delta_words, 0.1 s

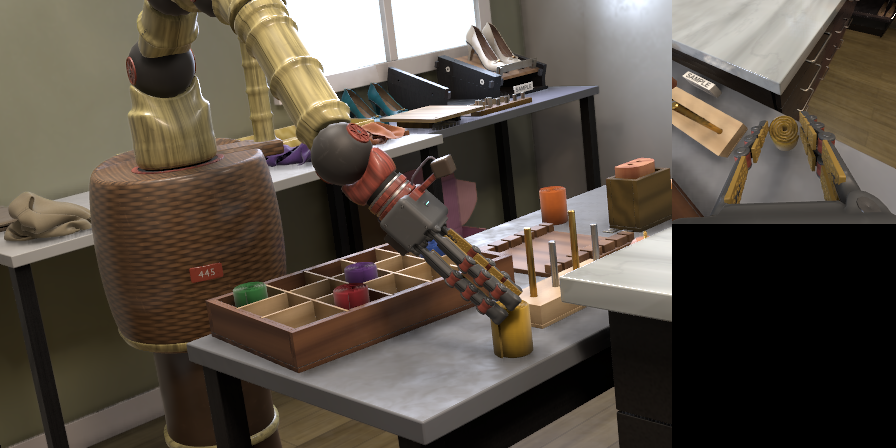R 159 418 1278, 66 72 -22, -32 1 -95, 51. Camera 498, -3 23 97, 99 14 0

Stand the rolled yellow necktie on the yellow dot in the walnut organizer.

R up 3 tipaway 0 close 4
